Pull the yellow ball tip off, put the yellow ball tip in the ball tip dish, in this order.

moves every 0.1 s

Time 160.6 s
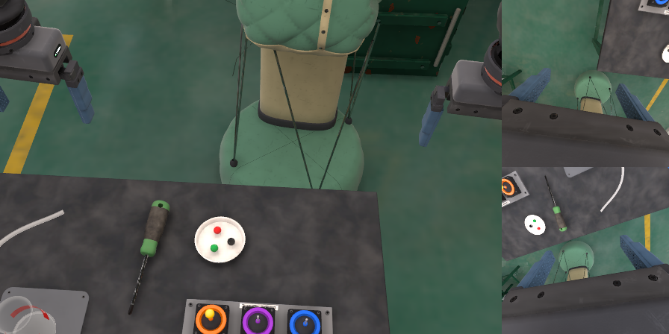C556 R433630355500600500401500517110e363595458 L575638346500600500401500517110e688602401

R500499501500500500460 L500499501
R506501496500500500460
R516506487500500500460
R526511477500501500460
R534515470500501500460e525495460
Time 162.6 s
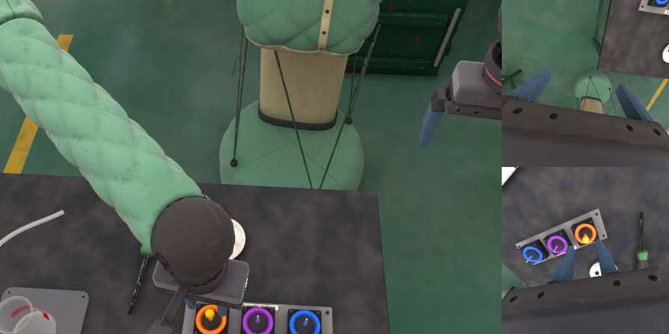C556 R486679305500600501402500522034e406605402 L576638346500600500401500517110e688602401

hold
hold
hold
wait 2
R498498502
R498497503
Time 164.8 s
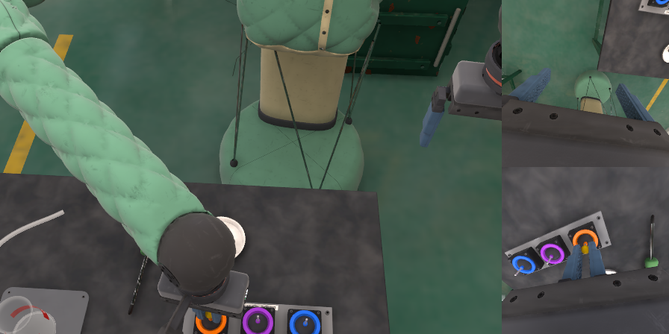C556 R486688305500600500403500523013e405610401 L576638346500600500401500517110e688602401

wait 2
R499496502
R499492502
R499486502
R499478502e507495497
R499474507e505491500
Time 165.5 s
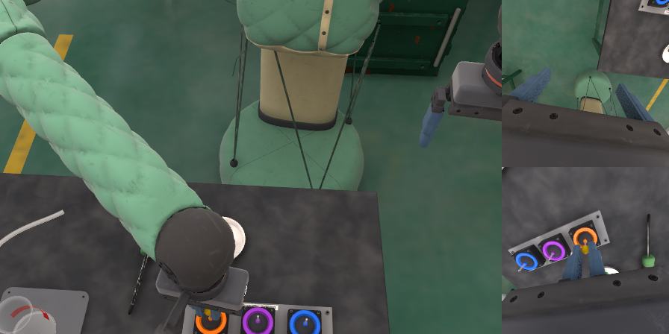C556 R486683305500600500403500523012e405608402 L575638346500600500401500517110e688602401

R499478516
R499484527
R499490538
R498497545e483496514
R499503547e483496515
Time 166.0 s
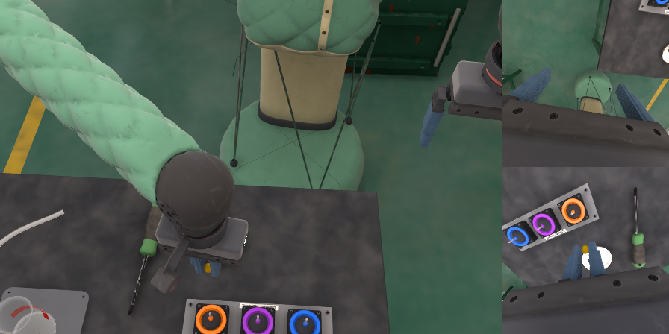C556 R486676321500600499403500523012e397602411 L576638346500600500401500517110e688602401

R499511546
R499519543
R499524536
R499527525
R499526516e498512496
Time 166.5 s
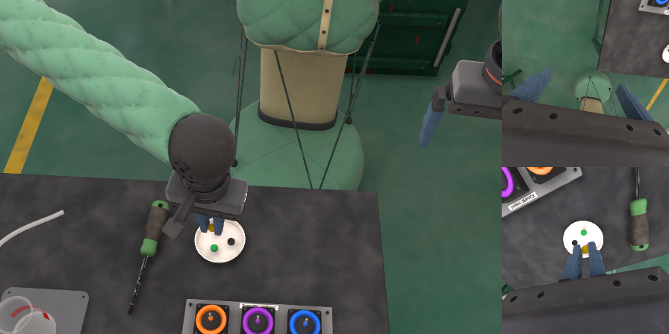C556 R486687341500600499403500523012e388605417 L576638346500600500401500517110e688602401

R499521508
R500513504
hold
hold
hold
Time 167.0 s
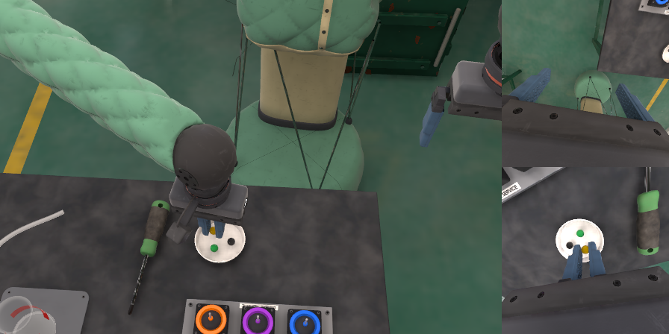C556 R486694343500600500403500523012e388607416 L576638346500600500401500517110e688602400

hold
hold
hold
R501499500
hold
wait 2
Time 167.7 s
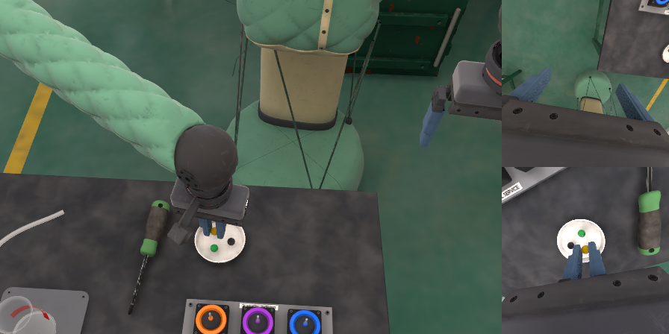C556 R486694342500600500403500523012e388607416 L576638346500600500401500517110e688602401

R499505501
R498511501
R498513501
R499511502
R500508502
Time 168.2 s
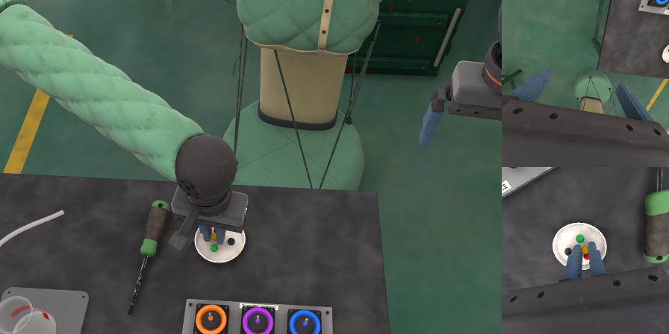C556 R486700342500600500403500523012e388610415 L576638346500600500401500517110e688602401

R500504501
hold
hold
R499499501
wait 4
R499499502
hold
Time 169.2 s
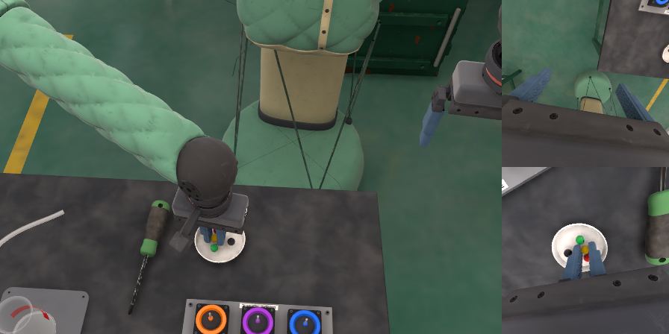C556 R486701342500600500403500523012e388610415 L576638346500600500401500517110e688602401

hold
R499499501
hold
R499499501500499500510
R499499501500499500504
R499495501
R499487501
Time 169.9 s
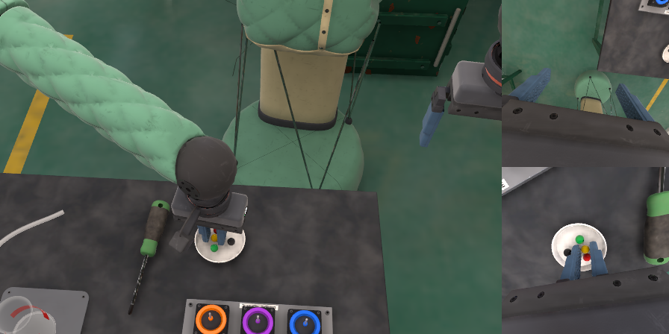C556 R486700342500600500402500522016e388610415 L576638346500600500401500517110e688602401

R500476502e504490501
R500465503e504485503
R502455508500500500540e502483506
R503453514500501500540e500483508
R505457518500500500540e500484508
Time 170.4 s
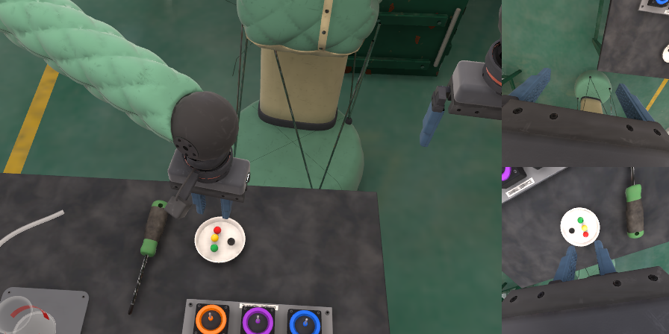C556 R487679346500600499403500522042e387601420 L576638346500600500401500517110e688602401

R505468519500500500540e501489505
R503480514500500500540e501494502
R501491507500500500540
R499497502500500500519
hold
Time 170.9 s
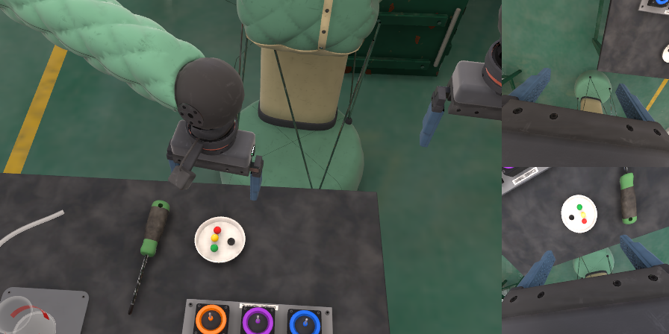C556 R488672351500600499402500522110e386596423 L576638346500600500401500517110e688602400

R499499501
hold
hold
hold
hold
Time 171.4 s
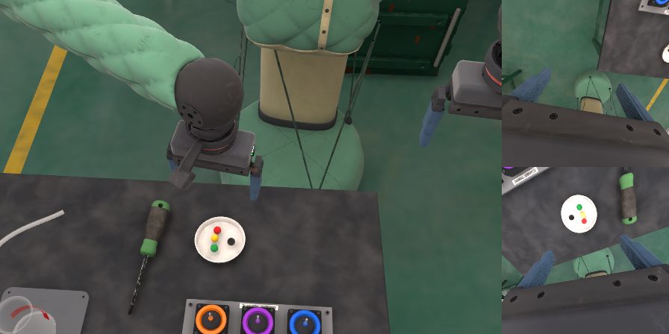C556 R488672351500600499402500522110e386596423 L576638346500600500401500517110e688602400

hold
hold
hold
hold
hold
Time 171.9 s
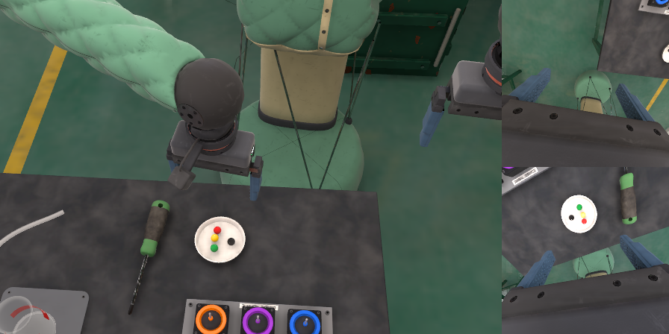C556 R488672351500600499402500522110e386596423 L576638346500600500401500517110e688602400

done
